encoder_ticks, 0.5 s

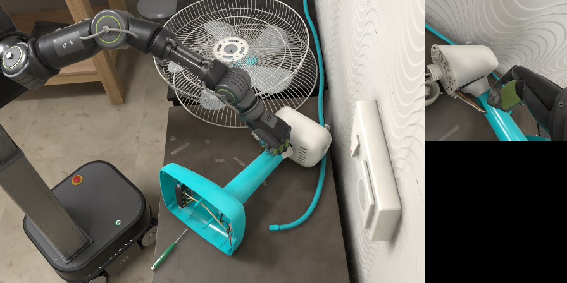R joints 114 32 -58 57 45 -36 -10, 396 -664 108, -13 4 -99, 42 -90 -9, 15, tips 16 29 113, 18 71 113, 6 50 71, -12 46 63, -26 44 58. Torso joints 708. Camera -128 -1172 1102, 34 51 -79, 72 -69 -13
3343,2410,1387,2692,2561,1637,1933,15,16,29,113,18,71,113,6,50,71,-12,46,63,-26,44,58,708

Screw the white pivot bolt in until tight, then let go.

3634,2625,1577,2720,2421,1707,1068,15,16,30,113,18,72,113,6,50,70,-12,46,63,-26,44,58,709
